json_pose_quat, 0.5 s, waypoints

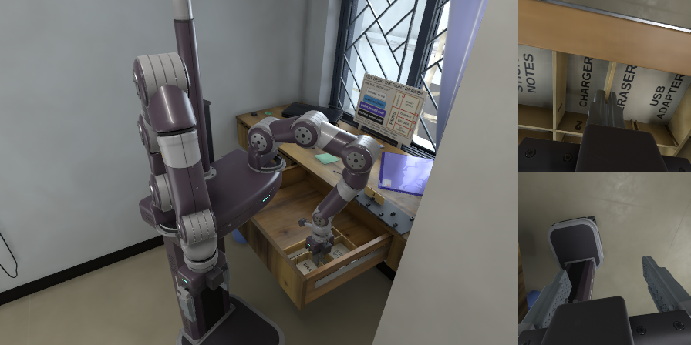R 256 -277 1065, 1 0 -100, 0 -100 0, 94. L 280 221 780, -1 1 -100, -35 -94 0, 3. Base. Camera 640 -551 1696, -54 65 -54, 77 64 -1
{"right": {"position": [0.256, -0.277, 1.065], "rotation": [0.002, 1.000, 0.000, 0.004], "gripper": 0.094}, "left": {"position": [0.280, 0.221, 0.780], "rotation": [0.003, -0.984, 0.176, 0.004], "gripper": 0.003}, "base": [0.000, 0.000, 0.000]}

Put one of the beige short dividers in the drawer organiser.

{"right": {"rotation": [0.003, 1.000, 0.000, 0.003]}, "left": {"position": [0.280, 0.221, 0.771], "rotation": [0.004, -0.984, 0.175, 0.003], "gripper": 0.000}}
